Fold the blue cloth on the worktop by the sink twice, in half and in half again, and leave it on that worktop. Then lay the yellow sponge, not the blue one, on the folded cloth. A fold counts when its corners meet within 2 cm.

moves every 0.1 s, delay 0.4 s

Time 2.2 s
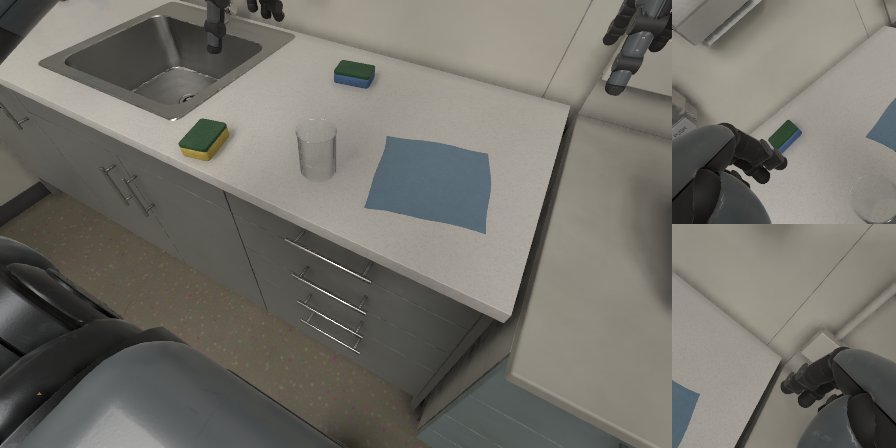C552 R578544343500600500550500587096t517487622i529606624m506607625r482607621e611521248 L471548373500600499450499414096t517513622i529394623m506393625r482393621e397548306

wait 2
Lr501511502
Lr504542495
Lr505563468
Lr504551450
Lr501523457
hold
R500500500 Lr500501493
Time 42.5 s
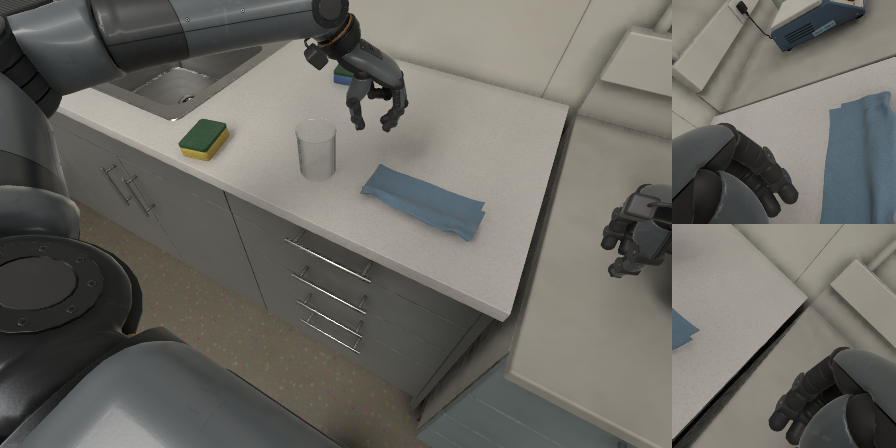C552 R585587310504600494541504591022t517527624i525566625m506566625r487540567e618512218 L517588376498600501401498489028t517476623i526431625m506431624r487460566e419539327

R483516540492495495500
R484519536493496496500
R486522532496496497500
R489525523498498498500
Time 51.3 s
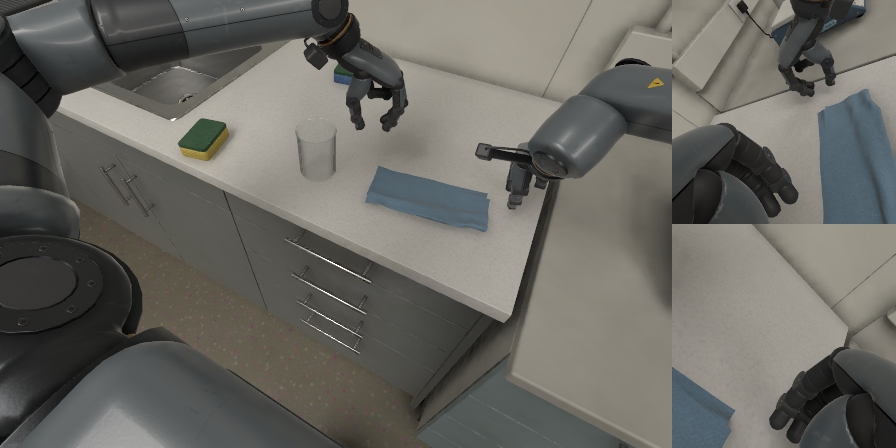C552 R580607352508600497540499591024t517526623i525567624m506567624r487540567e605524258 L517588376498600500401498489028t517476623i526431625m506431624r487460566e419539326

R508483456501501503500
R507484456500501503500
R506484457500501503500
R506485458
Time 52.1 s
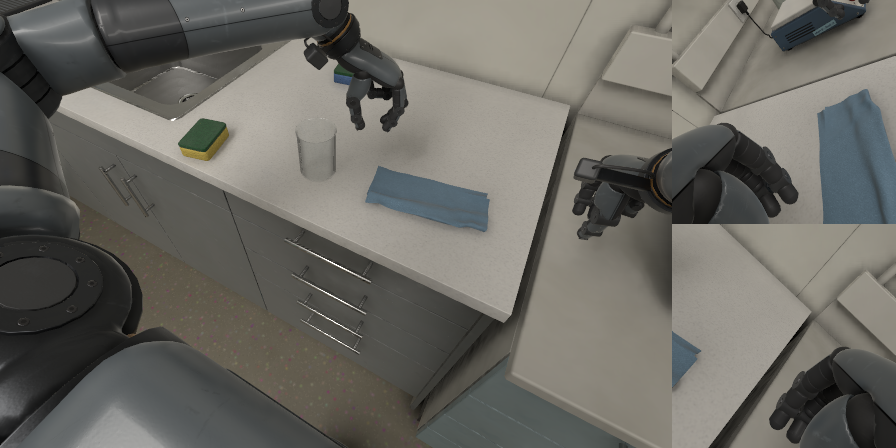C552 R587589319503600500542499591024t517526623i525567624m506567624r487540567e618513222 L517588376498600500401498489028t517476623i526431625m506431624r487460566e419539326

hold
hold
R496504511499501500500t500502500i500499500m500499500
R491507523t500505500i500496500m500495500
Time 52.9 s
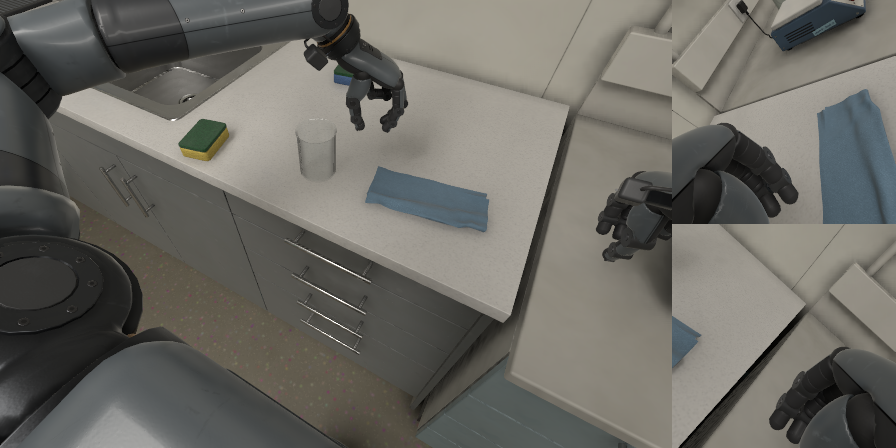C552 R587587315501600499543500590021t517528623i525566624m506566625r487540567e618513219 L517588376498600501401498489028t517476623i526431625m506431624r487460566e419540327

R484513543499501499500t500505499i500497499m500497499
R485514542499501498500t500501500i500498500m500499500
R485517542499500498500t501505499i500498500m500497499r500500499e474513542
R486520540499500498500t501511497i500495499m500495498r500500497
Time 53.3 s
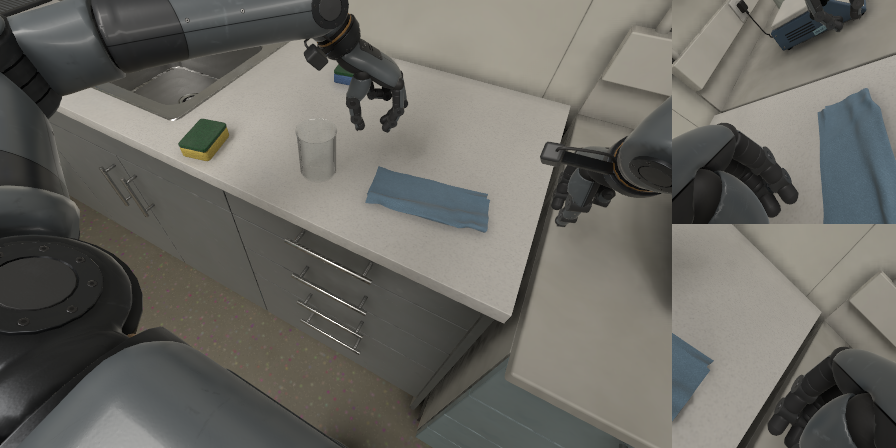C552 R580594334503600495543503590010t517533623i525561625m506560625r487540567e613515241 L517588376498600500401498489028t517476623i526431625m506431624r487460566e419539326

R488524530t500501500i500499500m500499500r500500501
R491526519t499495501i500502500m500503501r500500501
R495522511t499493502i500503501
R497516507
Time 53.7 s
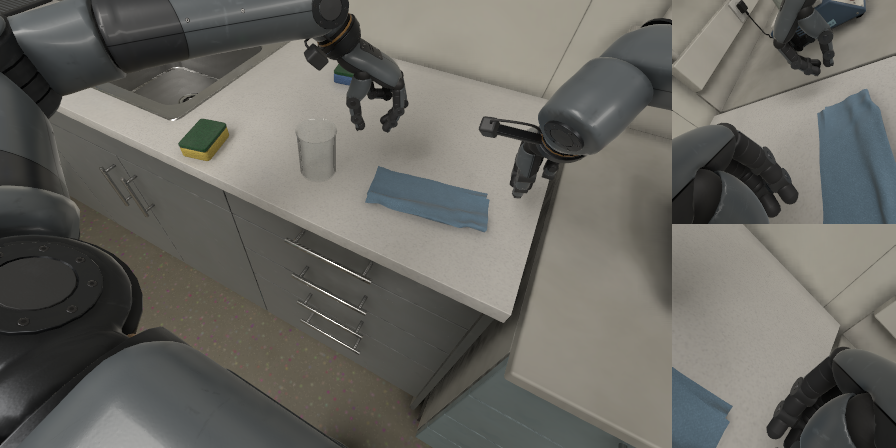C552 R574601352505600492544505590001t517539622i524557624m506556623r487540565e602521260 L517588376498600500401498489028t517476623i526431625m506431624r487460566e419539326

R499509503
R500503501500500500500
hold
R500499499
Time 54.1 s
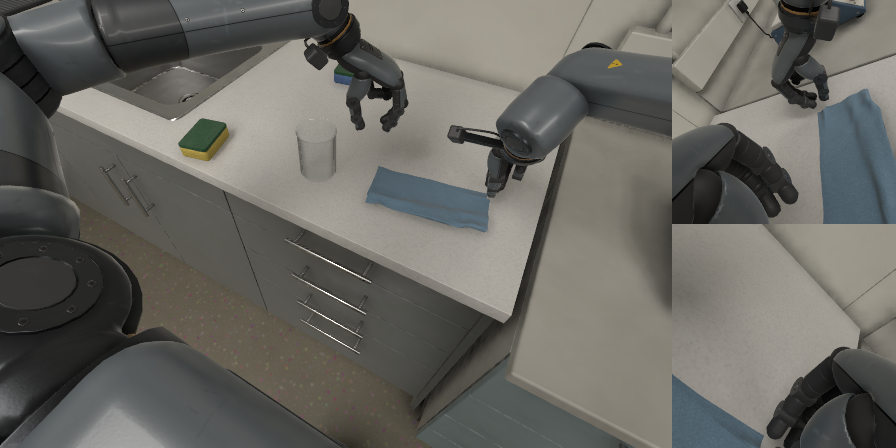C552 R570611359506600492544504590007t517535623i525559625m506559624r487540566e597528267 L517588376498600501401498489028t517476623i526431625m506431624r487460566e419539326

R500500499
R500503499
R500506498
R500507498
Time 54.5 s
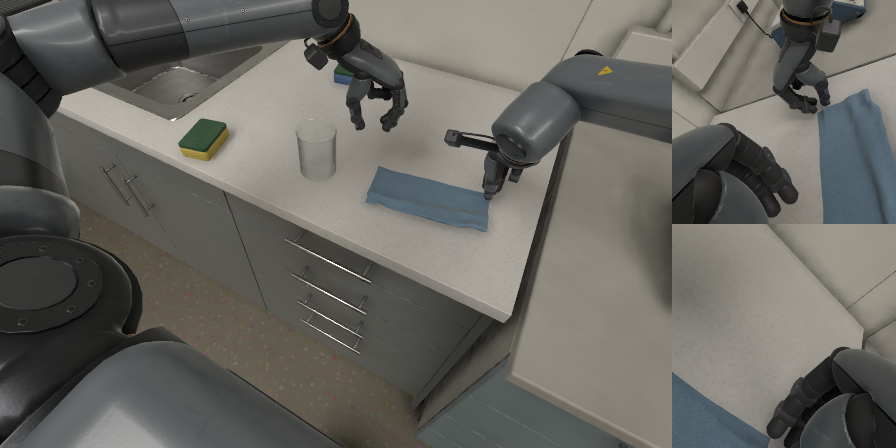C552 R570612359506600492544504590008t516535623i525559625m506559624r487540566e597529267 L517588376498600500401498489028t517476623i526431625m506431624r487460566e419539326

R501506499
R501505500
R500503500
R500503500
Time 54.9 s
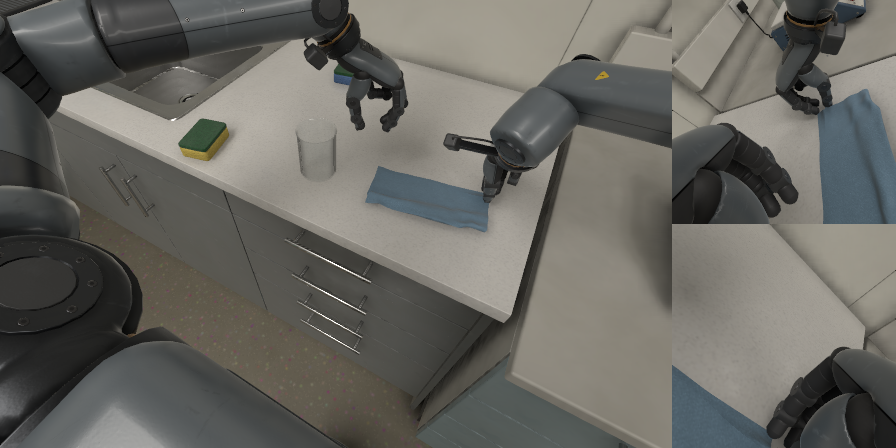C552 R570614358506600492544504590008t516535623i525559625m506559624r487540566e597529267 L517588376498600500401498489028t517476623i526431625m506431624r487460566e419539326

hold
hold
hold
hold
R499503499500500500500t500505500i500496500m500495500
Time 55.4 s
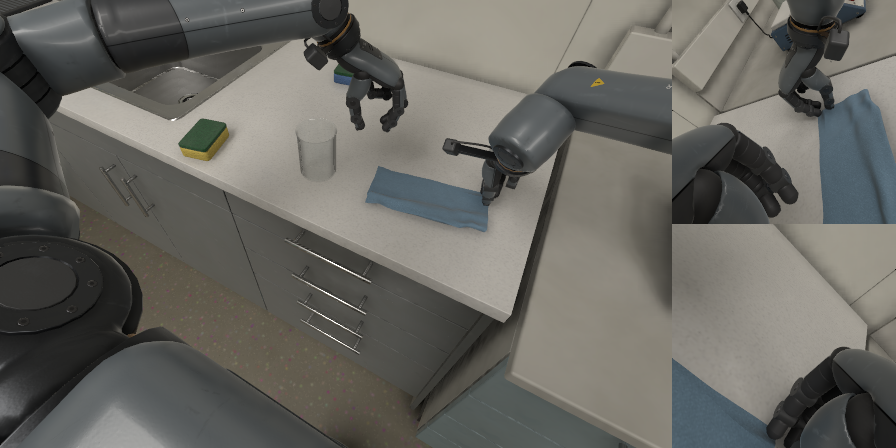C552 R571615359506600493544504590007t516535623i525558624m506559624r487540566e597530268 L517588376498600500401498489028t517476623i526431625m506431624r487460566e419539327

R499503498501500499500
R499503497501500499500t500505500i500496500m500495500
Rt500505500i500496500m500495500
R500502498i500496500m500495500
R500503498t500505500i500495500m500495500
Rt501507500i499494499m500495500
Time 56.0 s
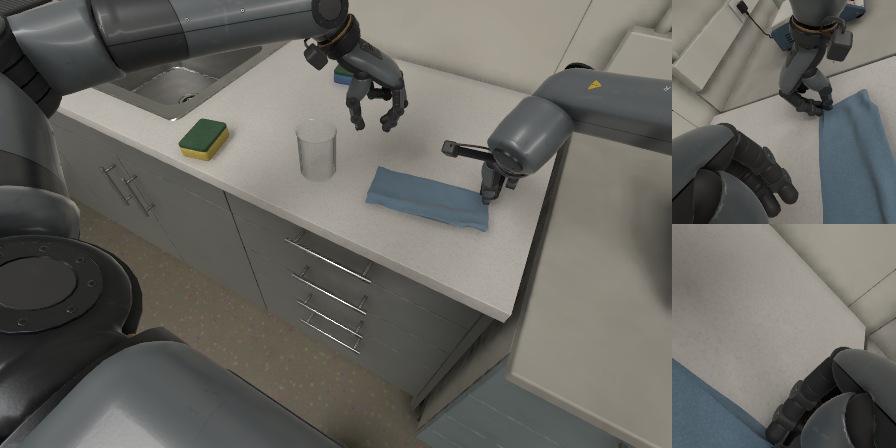C552 R570615358507600495544502590000t516539624i524554624m506555625r487540566e597529267 L517588376498600500401498489028t517476623i526431625m506431624r487460566e419539327

Rt501509497i500496498m500497498
Rt503520492i499489496m500491495r500500498
R500503500t504530487i499485494m500485492r500500497
Rt505532486i499485493m500485492r500500497
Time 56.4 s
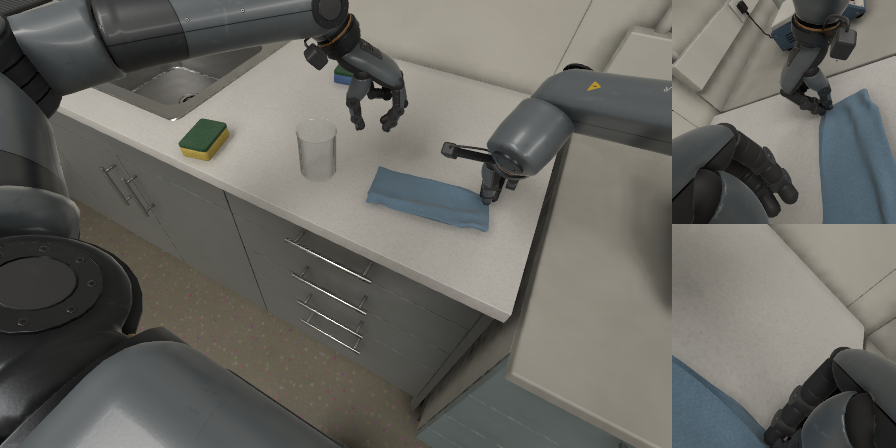C552 R570615358507600495544502590000t516540625i524552625m506550625r487540566e597529267 L517588376498600500401498489028t517476623i526431625m506431624r487460566e419539327

Rr500500497
Rr500500497
R501500500r500500497
R501499500r500500497
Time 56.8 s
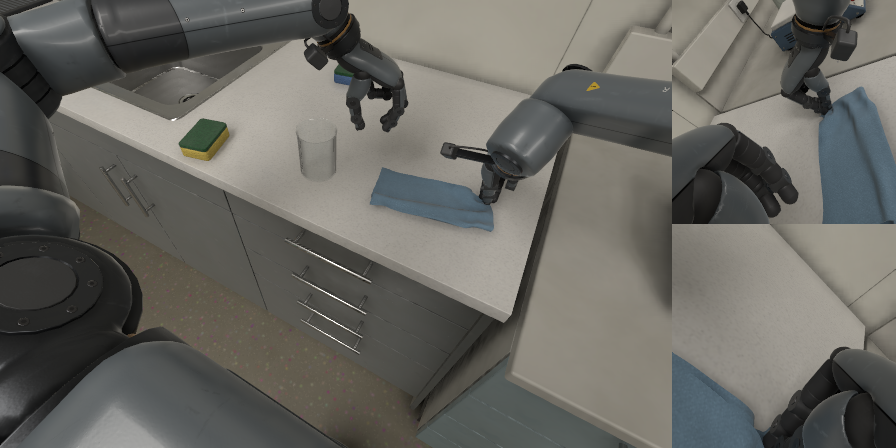C552 R570615358507600494544502590000t515543624i524549624m506548625r487540564e597529267 L517588376498600500401498489028t517476623i526431625m506431624r487460566e419539327

R500499500
Rr500501497
hold
hold
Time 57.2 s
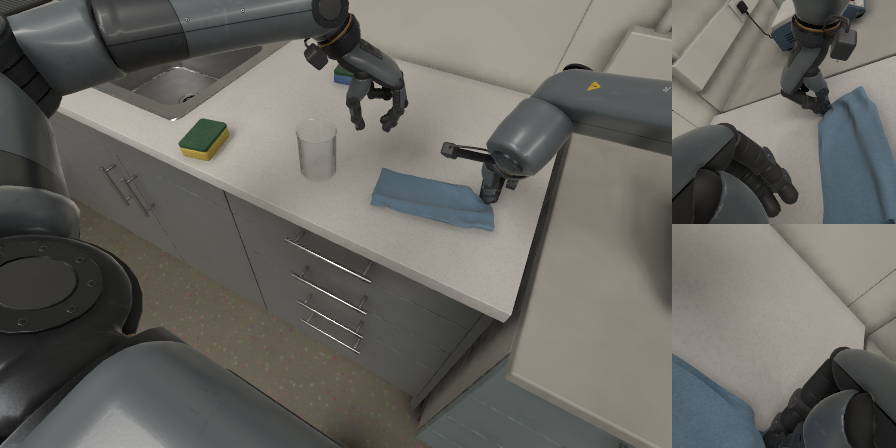C552 R570615358507600494544502590000t515544624i524550625m506549625r487540560e597529267 L517588376498600500401498489028t517476623i526431625m506431624r487460566e419539326

Rr500501499
hold
Rt505525489i499488495m500489493r500501501
Rt503506496i500501499m500503499r500499505
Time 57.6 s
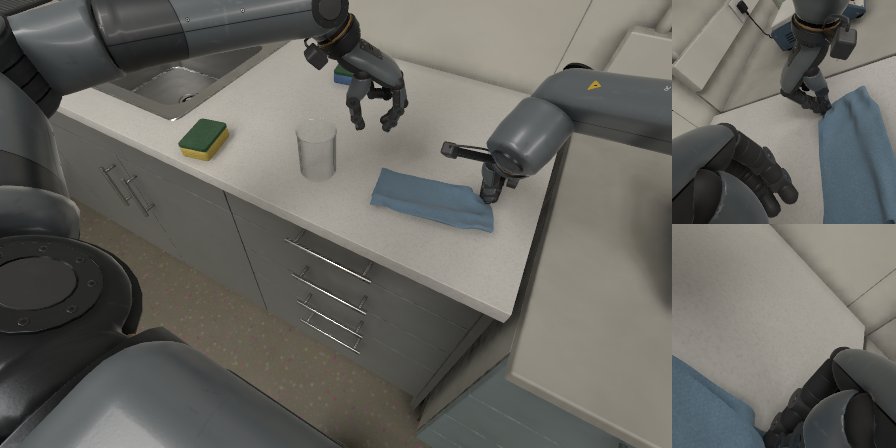C552 R570615358507600494544502590000t515544624i524550625m506549625r487542557e597529267 L517588376498600500401498489028t517476623i526431625m506431624r487460566e419539326

R500499500t502491499i501513500m500513500r500500507
Rt502486500i501515501m500515500r500500507
Rt501485501i501511501m500511500r500499505
Rt500489501i501507500m500508500r500499503
Rt500494500
hold
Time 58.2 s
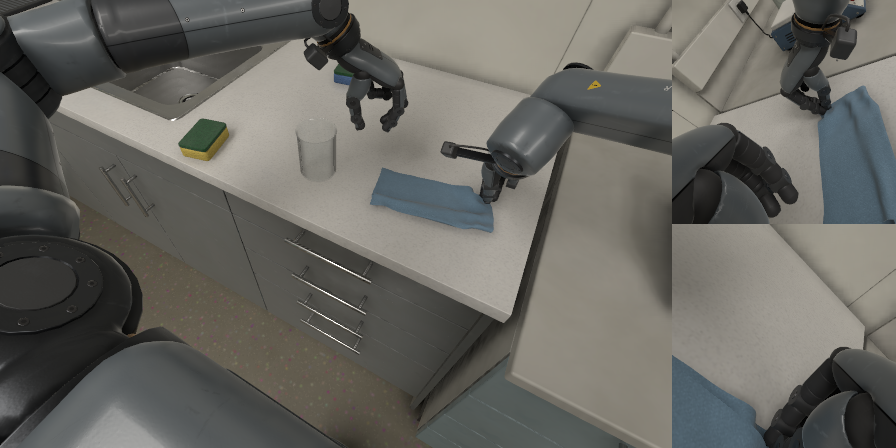C552 R570615358507600494544502590000t517541623i524557625m506556625r487541562e597529267 L517588376498600500401498489028t517476623i526431625m506431624r487460566e419539326

hold
hold
hold
hold
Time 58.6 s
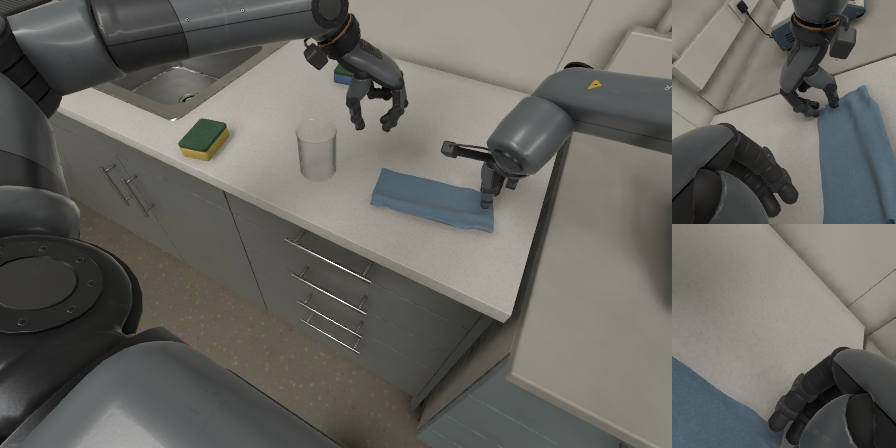C552 R570615358507600494544502590023t517527624i525567625m506567625r487541566e597529267 L517588376498600500401498489028t517476623i526431625m506431624r487460566e419539326

R501498499
R502496499
R503493498
R504490497
R506484494
R509478490
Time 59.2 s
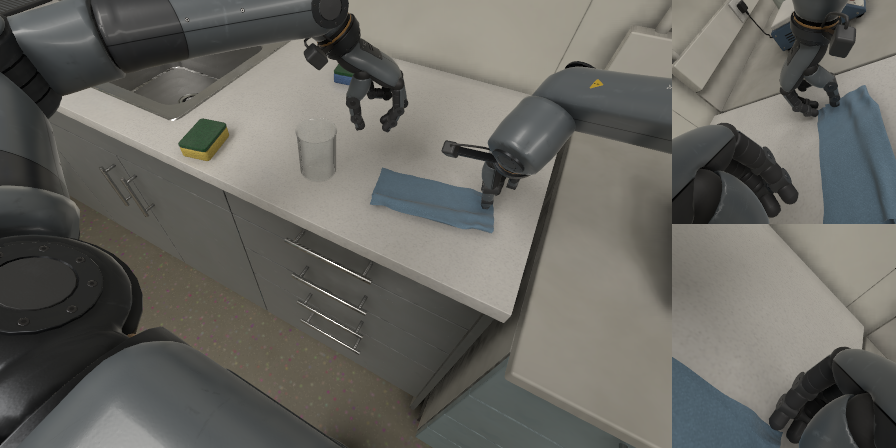C552 R571614357507600494544502590024t517527624i525567625m506567625r487541566e597529267 L517588376498600500401498489028t517476623i526431625m506431624r487460566e419539326

R512473481
R515470471501500501500
R517472462
R517479456501499502500
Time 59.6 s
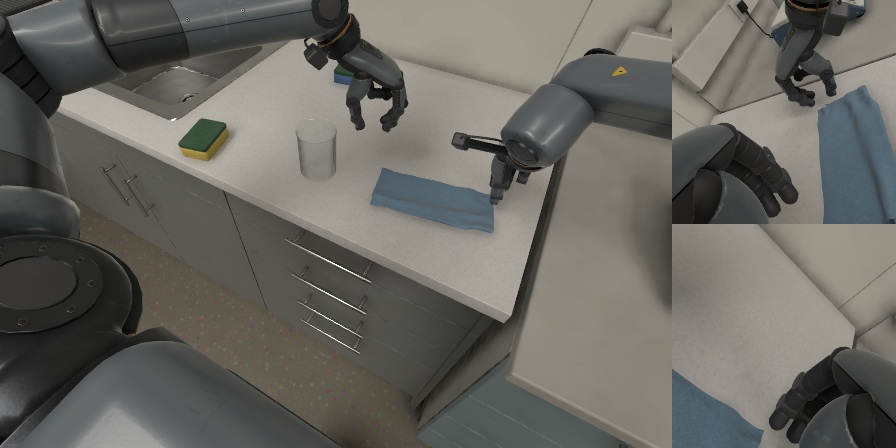C552 R573607355507600494544502590024t517527624i525567625m506567625r487541566e600524263 L517588376498600500401498489028t517476623i526431625m506431624r487460566e419539326

R517483453501499503500
R517484452501500502500
R516485453501500502500
R516486454501500502500
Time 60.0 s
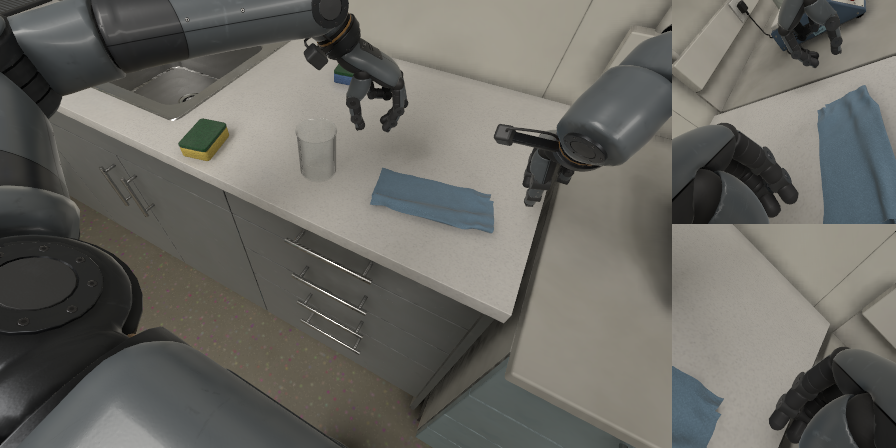C552 R580595339505600497543501590024t517526624i525567625m506567625r487541566e610516246 L517588376498600500401498489028t517476623i526431625m506431624r487460566e419539326

R514487458501499502500
R512490465500499502500
R508494478
R503498492
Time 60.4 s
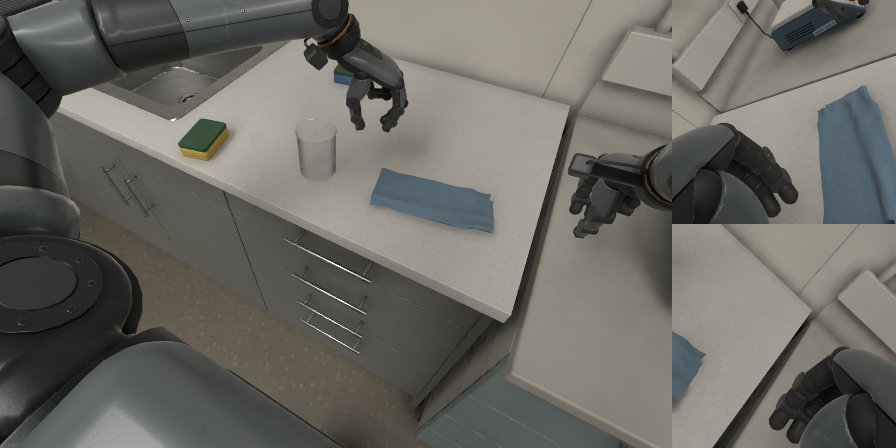C552 R587589319502600500543499590024t517526624i525567625m506567625r487541566e618513222 L517588376498600500401498489028t517476623i526431625m506431624r487460566e419539326

hold
hold
R499500501500500500500
R497501505500499500500t500495500i501505500m500505500 L501501498500496500500t500506500i501494500m500494500
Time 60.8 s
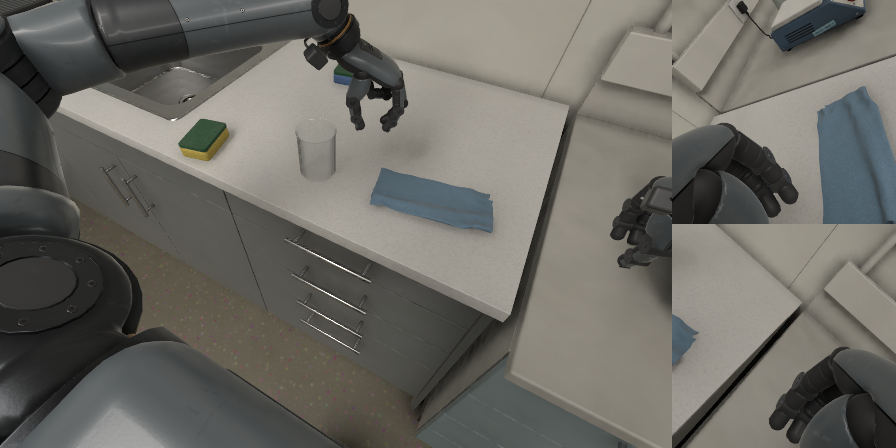C552 R591585309500600500542500591024t517526624i525567625m506567625r487541566e619514209 L517588376498600500401498489028t517476623i526431625m506431624r487460566e419539327

R494503510500498500500t500489500i501511500m500511500e498496514 L501503497500491500500t500511500i501488500m500488500e497495497
R490506516500496500500t500484500i501515500m500515500 L501505498500487500500t500516500i502484500m500484500
R488507521501495500500t500482500i502517500m500517500 L501505498500484500500t500518500i502483500m500483500
R487507522500496500500t500482500i502517500m500517500 L502506496500483500500t500514500i501487500m500487500
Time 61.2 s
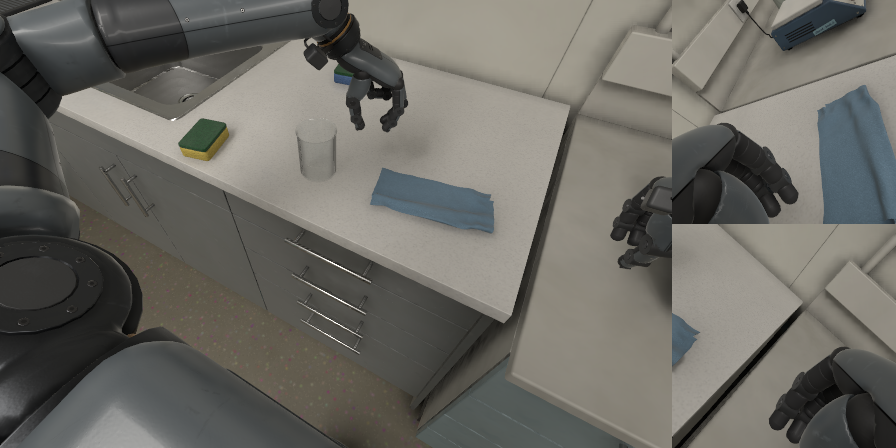C552 R590586310500600500542500591026t517526624i525568625m506568625r487541566e619514210 L517588376498600500401498486030t517477623i526430625m506430624r487460566e419539326

R488506522500496500500 L502506496500483500500
R488507521501495500500 L502505496500483499500
R488507521501495500500 L502505495500483499500
R488506521500495500500 L502505496500483500500
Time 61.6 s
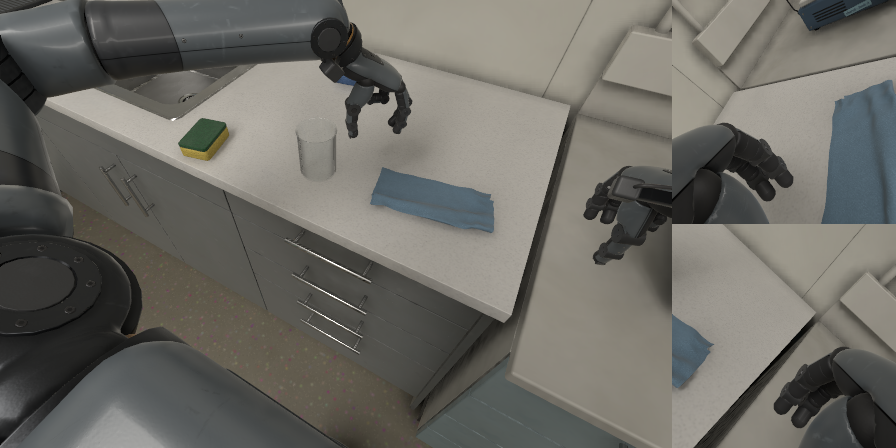C552 R585588318500600500536500593066t517505624i527589625m506589625r487541566e618513220 L518591374498600500407498464070t517496624i528410625m506410624r487460566e417538325

R488507521500495500500 L503506497500483500500
R488507521501496500500 L503506497500483499500
R488506521501496500500 L502506497500483499500
R488506520500495500500e492503521 L501506496500483500500
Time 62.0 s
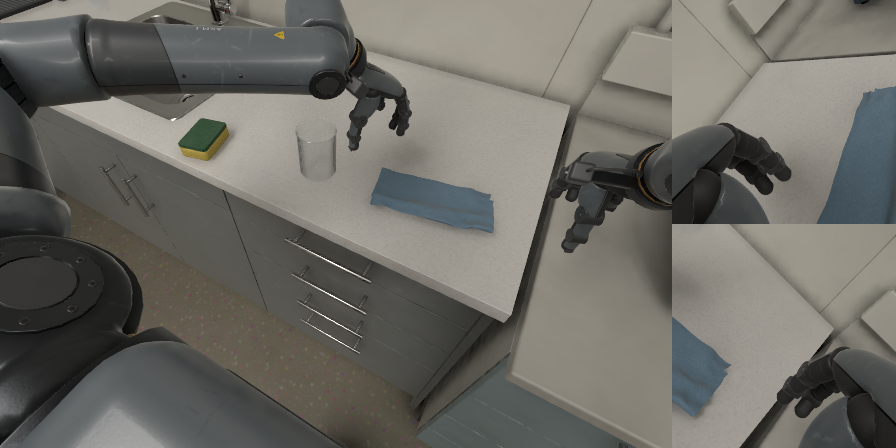C552 R580591328500600500529500596079t517499624i528594625m506594625r487541566e617515231 L519593373498600499419498441076t517500624i528407625m506407624r487460566e416539324

R489506519500495500500 L501506496500483500500
R491505516501495500500 L502506497500483500500
R492507513501496501500 L502508498499483500500e509505506
R489514518500497500500 L503514497500483501500
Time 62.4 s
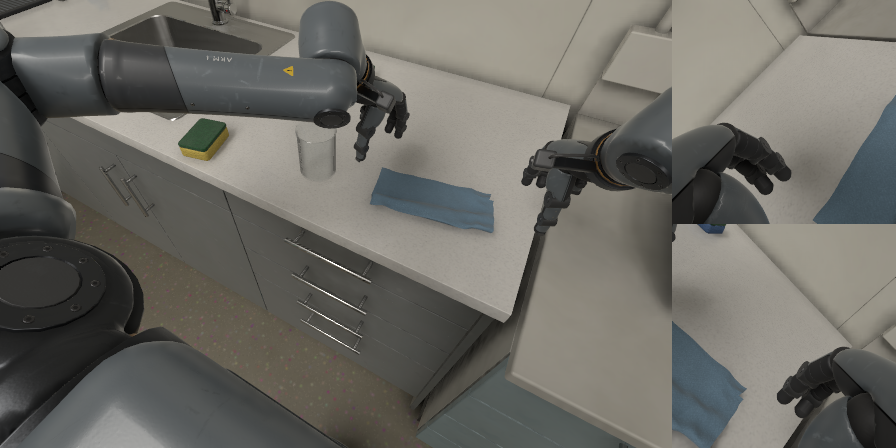C552 R574595337500600500522500598079t517499624i528594625m506594625r487541566e613517241 L520596371499600499437499422076t517500624i528407625m506407624r487460566e417541325

R484522524 L504519495501483501500
R485524523 L503522497502485501500
R488523517e488509520 L501522499502487501500
R492517511 L501517499501490501500
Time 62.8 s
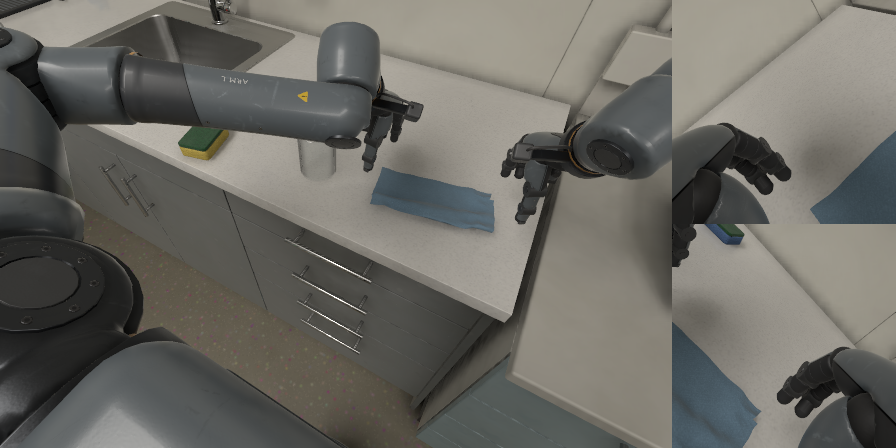C552 R570598345500600500516500599079t517499624i528594625m506594625r487541566e610520249 L521599370499600499460498408076t517500624i528407625m506407624r487460566e421544328

R495511506 L502511498501493501500
R498506502 L501506498501496501500
hold
hold
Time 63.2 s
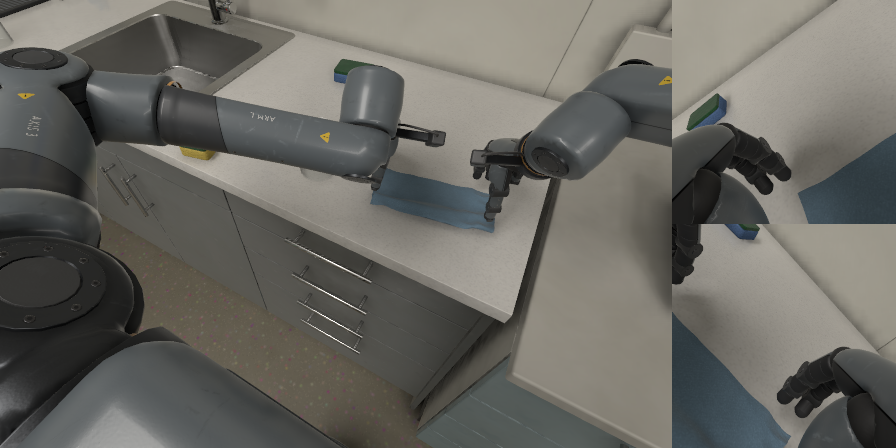C552 R564608353500600499515500599079t517499624i528594625m506594625r487541566e605526258 L522609369497600501479500402076t517500624i528407625m506407624r487460566e427551331

hold
hold
R500500500
L500500500
R499499500
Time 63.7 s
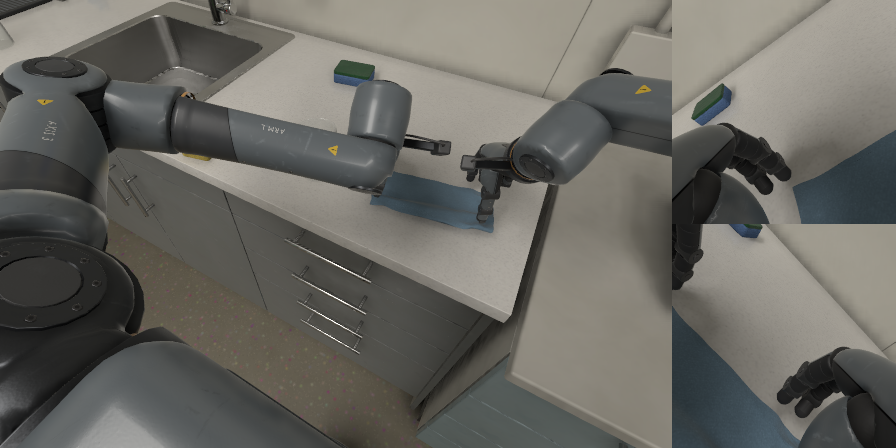C552 R564610353500600500516500599079t517499624i528594625m506594625r487541566e604527260 L522611369496600501483501401076t517500624i528407625m506407624r487460566e428552331

hold
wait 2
R500502500t500501500 L500502500t500498500m500501500
R500505500t500507501i500498500m500497500 L500505500t500493500i500502500m500503500r500500499
R500507499t500501500i500499500m500498500 L500508499499500500500t500498500i500500499m500501500r500500501
